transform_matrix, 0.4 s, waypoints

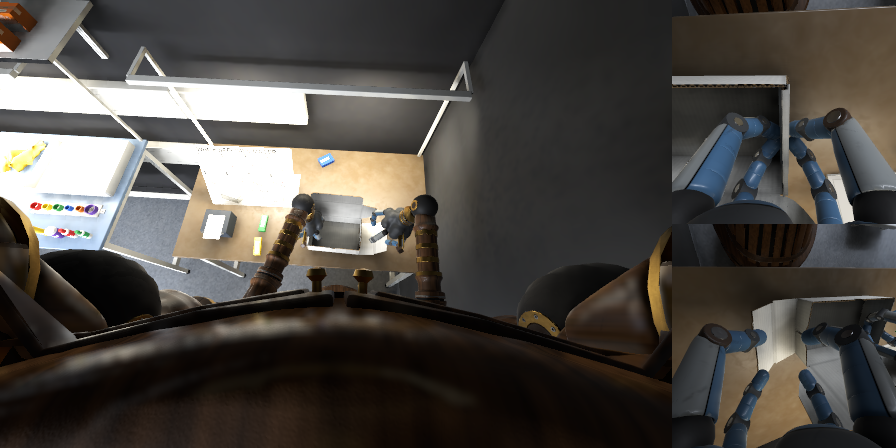R 434 -180 139, 2 32 -95, 76 61 23, 74, tips 0 -47 179, 47 0 179, 0 47 179, -47 0 179. L 467 128 40, 0 0 -100, -65 76 0, 14, tips 0 19 170, 16 -3 170, 4 -15 169, -15 5 168. Base. Head 2 69. Camera 90 1 1111, 36 1 -93, 3 -100 0
right matrix: -0.653 0.757 0.024 0.434 0.723 0.613 0.318 -0.180 0.226 0.225 -0.948 0.139; gripper: 0.074; thumb: 0.000 -0.047 0.179; index: 0.047 0.000 0.179; middle: 0.000 0.047 0.179; ring: -0.047 0.000 0.179
left matrix: -0.760 -0.650 0.003 0.467 -0.650 0.760 -0.002 0.128 -0.001 -0.004 -1.000 0.040; gripper: 0.014; thumb: 0.000 0.019 0.170; index: 0.016 -0.003 0.170; middle: 0.004 -0.015 0.169; ring: -0.015 0.005 0.168
base: 0.000 0.000 0.000
head: 0.028 1.199

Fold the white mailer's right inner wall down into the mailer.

right matrix: -0.653 0.757 0.024 0.433 0.723 0.613 0.318 -0.189 0.226 0.225 -0.948 0.143; gripper: 0.075; index: 0.048 0.000 0.179; ring: -0.048 0.000 0.179
left matrix: -0.760 -0.650 0.003 0.467 -0.650 0.760 -0.002 0.129 -0.001 -0.004 -1.000 0.039; gripper: 0.001; thumb: 0.000 0.015 0.168; index: 0.005 -0.001 0.163; middle: 0.002 -0.005 0.162; ring: -0.005 0.001 0.163
base: 0.000 0.001 0.000
head: 0.026 1.198
